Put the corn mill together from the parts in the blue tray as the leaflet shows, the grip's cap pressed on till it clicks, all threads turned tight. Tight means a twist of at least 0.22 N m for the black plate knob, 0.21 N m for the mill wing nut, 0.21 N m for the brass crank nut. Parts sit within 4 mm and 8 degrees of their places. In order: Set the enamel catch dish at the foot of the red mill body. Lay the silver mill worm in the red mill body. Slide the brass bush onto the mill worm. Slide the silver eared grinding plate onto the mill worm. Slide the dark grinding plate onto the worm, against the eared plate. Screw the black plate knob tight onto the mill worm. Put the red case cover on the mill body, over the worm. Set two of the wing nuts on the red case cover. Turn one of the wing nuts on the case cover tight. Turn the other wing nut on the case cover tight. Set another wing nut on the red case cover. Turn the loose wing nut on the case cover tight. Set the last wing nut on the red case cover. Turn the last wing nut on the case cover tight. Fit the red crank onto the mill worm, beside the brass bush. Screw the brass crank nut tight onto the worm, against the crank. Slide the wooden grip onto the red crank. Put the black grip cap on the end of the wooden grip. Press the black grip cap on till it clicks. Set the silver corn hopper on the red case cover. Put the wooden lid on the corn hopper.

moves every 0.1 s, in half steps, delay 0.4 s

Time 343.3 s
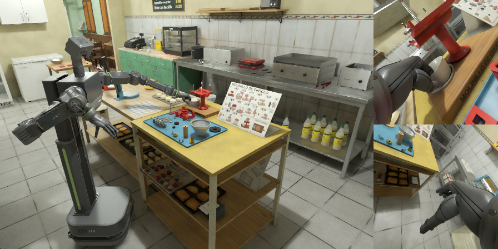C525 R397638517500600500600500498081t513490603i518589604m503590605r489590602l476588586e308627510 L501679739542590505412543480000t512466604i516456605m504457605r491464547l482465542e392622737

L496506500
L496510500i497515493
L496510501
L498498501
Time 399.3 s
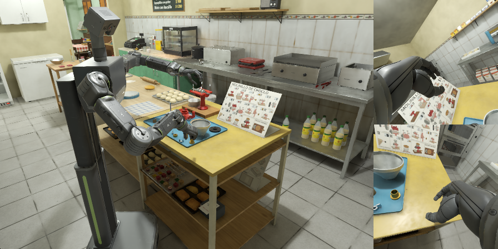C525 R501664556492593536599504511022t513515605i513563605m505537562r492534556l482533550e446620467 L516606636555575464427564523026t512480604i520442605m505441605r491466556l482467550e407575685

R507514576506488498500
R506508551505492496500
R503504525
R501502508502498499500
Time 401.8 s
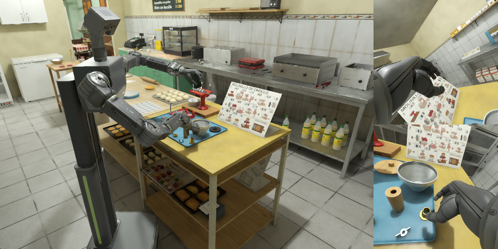C525 R504675587488591540596500528022t513515605i513563605m505537562r492534556l482533550e453626495 L516606636555575464427564522026t512480604i520442605m505441605r491466556l482467550e407575685

R496516501
R496510501
hold
hold
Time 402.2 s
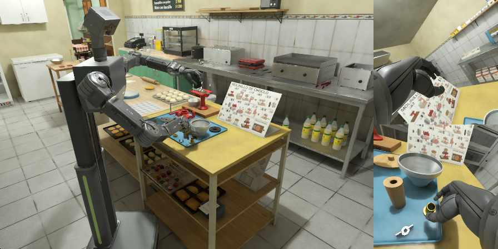C525 R503683589488591540596500528022t513515605i513563605m505537562r492534556l482533550e451629498 L516606637555575464427564522026t512480604i520442605m505441605r491466556l482467550e407575685

Rt500504500i500498500
Rt500507500i500495500
hold
Rt500505500i500495500
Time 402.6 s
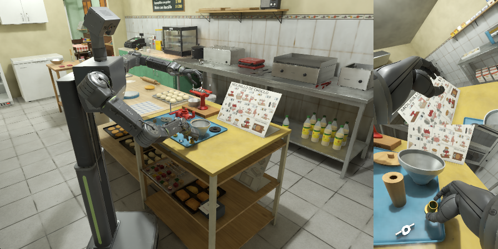C525 R503685589488591540596500528022t513515605i513563605m505537562r492534556l482533550e450629499 L516606636555575464427564522026t512480604i520442605m505441605r491466556l482467550e407575685

Rt500505500i500495500
Rt500504500
Rt500500499
Rt500505499i500495499r500500499
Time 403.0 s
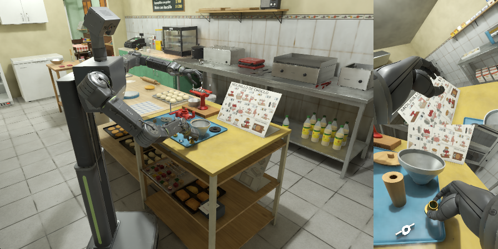C525 R503685589488591540596500528013t513522605i513558605m505537562r492534556l482533550e450629499 L516606636555575464427564522026t512480604i520442605m505441605r491466556l482467550e407575685

Rt501510497i501490497m500500497r500500498l500500498
Rt501514496i502487496r500500497l501500498
hold
Rt501514496i502487496m500500497r500500498l501500498
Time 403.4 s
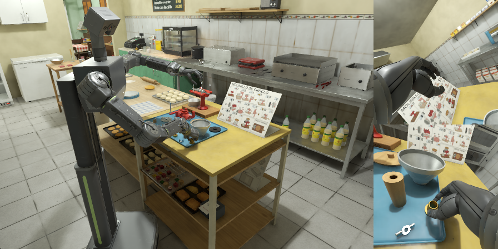C525 R503685589488591540596500528011t513523605i513556606m505537562r492534556l482533550e450629499 L516606636555575464427564522026t512480604i520442605m505441605r491466556l482467550e407575685

Ri501487496r500500498
Rm500500497r500500498l500500498
hold
R497490499m500500498r500500498l500500498
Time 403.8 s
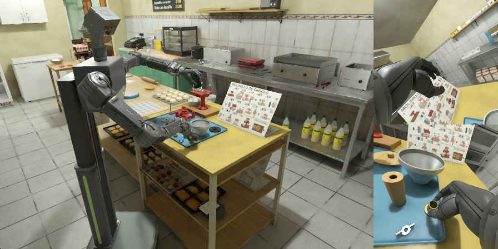C525 R503685589488591540596500528009t513524604i514555605m505537559r492533553l483533548e450629499 L516606636555575464427564522026t512480604i520442605m505441605r491466556l482467550e407575685

R497482499e509490495
R499470498m500500498r500500498l500501498
R499460496
R497446499
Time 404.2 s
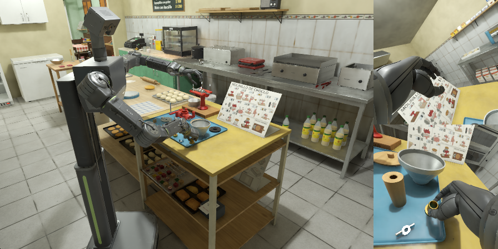C525 R503685589488591540596500528009t512524604i513555605m505537556r492533551l482533546e450629499 L516606636555575464427564522026t512480604i520442605m505441605r491466556l482467550e407575685

R497440499m500501498r499501499l500501499
R497446499
R499458496
R499474496
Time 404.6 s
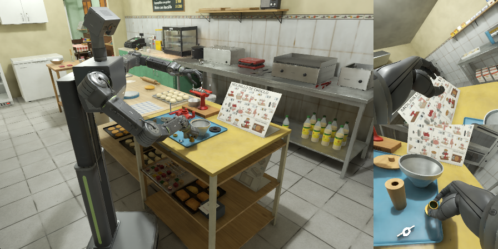C525 R503679589489591540596500528009t512524604i513555605m506537554r492533549l482534544e452627497 L516606636555575464427564522026t512480604i520442605m505441605r491466556l482467550e407575685

Rr500501499
hold
R497498499
hold
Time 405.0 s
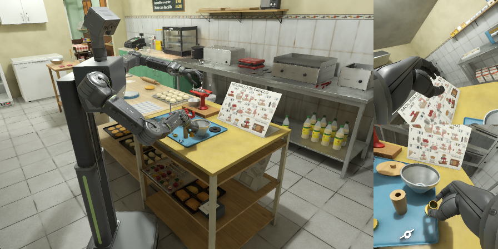C525 R503672589489591540596500528010t512524604i513555605m506538552r491534548l482535543e453625496 L516606636555575464427564522026t512480604i520442605m505441605r491466556l482467550e407575685

hold
Li500498501m500501500
Lt500507501i499491502m500508495
Lt500518502i496480502m499516482
Lt500526500i496474499m500520467
Lt501524497i495479496m501513466
Li496489497m501504479
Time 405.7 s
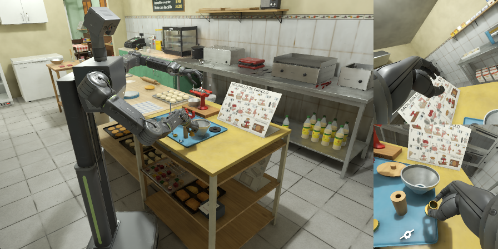C525 R503671589488591540596500528010t512524604i513555605m506538552r492535547l482535543e454625496 L516606636555575464427564522026t512480604i520440606m505442605r491466556l482467550e407575685

Lt500507498m500501492
Lm500500496
hold
hold
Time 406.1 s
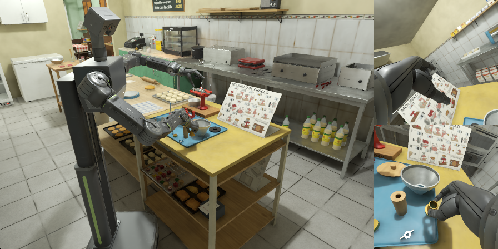C525 R503671589488591540596500528010t512524604i513555605m506538552r492535547l482535543e454625496 L516606636555575464427564522057t513508604i514414605m505463567r491466556l482467550e407575685

hold
hold
hold
hold
hold
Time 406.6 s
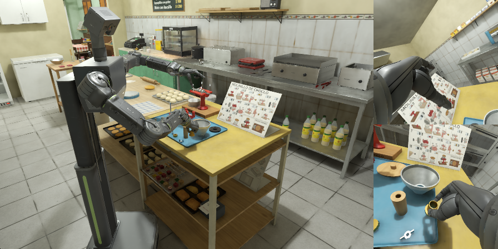C525 R503671589488591540596500528010t512524604i513555605m506538552r492535547l482535543e454625496 L516606636555575464427564522061t512511603i513411604m505463563r491466556l482467550e407575685

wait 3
R499496496500500496500 L497502493499498503500t500491501i499509501
R498494494499498492500 L498504488496496508500t500485501i499515501
R500490487496496482500 L497508482492492514500t500485501i500515501
R500486483492494473500 L499512475488488519500t500487500i500513500
R500482477489494466500e494500479 L498518467484484527500t500496500i500505500m500500499
R501480474489492459500e493502475 L500522460480482533500t501487499i501513499m500500498r500500498l500500499
R503478473488490456500 L499524458479480536500t500496500i500503500m500501500r501500500l501500500
R502480471487490454500 L499526458477480536500t501490499i501509499m500500499r500500499l500500499
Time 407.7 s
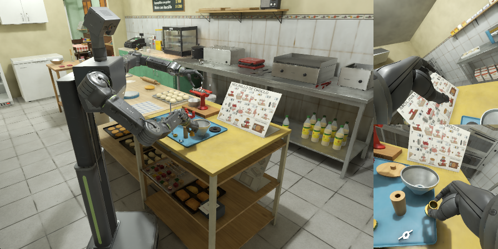C525 R503671589492592539596496529010t512524604i513555605m506538552r492535547l482535543e453625495 L516607635553577463424562520041t512498604i512425605m505463563r491466556l482467550e408576685

R502480471487490454500 L499528458477480536500t500502500i500497500m500500501r500500501l500500501
R500480472487490454500 L499528458478480538500
R500480472487490454500 L499526458478480538500
R502480471487490454500 L501526457478480538500
